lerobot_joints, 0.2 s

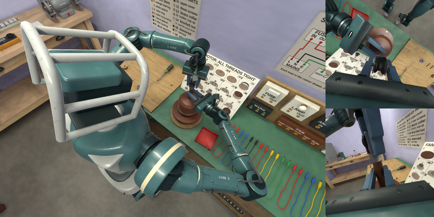R joints 56 53 -77 105 -8 32 -107, 452 -42 262, 15 99 0, 99 -15 0, 22. L joints 105 5 -90 78 -76 95 -89, 454 -43 323, 0 0 -100, -30 95 0, 35. Torso joints 448. Base. Camera -10 -288 928, 36 37 -85, 67 -74 -3
{"right_j1.pos": 56.3, "right_j2.pos": 53.1, "right_j3.pos": -77.0, "right_j4.pos": 104.6, "right_j5.pos": -7.8, "right_j6.pos": 31.6, "right_j7.pos": -107.4, "right_grip.pos": 20, "left_j1.pos": 104.7, "left_j2.pos": 5.1, "left_j3.pos": -89.7, "left_j4.pos": 77.9, "left_j5.pos": -75.9, "left_j6.pos": 94.9, "left_j7.pos": -88.9, "left_grip.pos": 32, "t1.pos": 448.2, "forward.pos": 0.0, "left.pos": 0.0, "turn_left.pos": 0.0}

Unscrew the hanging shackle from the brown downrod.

{"right_j1.pos": 56.2, "right_j2.pos": 53.1, "right_j3.pos": -76.9, "right_j4.pos": 104.7, "right_j5.pos": -7.7, "right_j6.pos": 31.0, "right_j7.pos": -107.5, "right_grip.pos": 9, "left_j1.pos": 105.8, "left_j2.pos": 5.1, "left_j3.pos": -91.2, "left_j4.pos": 77.9, "left_j5.pos": -74.5, "left_j6.pos": 93.7, "left_j7.pos": -62.2, "left_grip.pos": 22, "t1.pos": 448.2, "forward.pos": 0.0, "left.pos": 0.0, "turn_left.pos": 0.0}
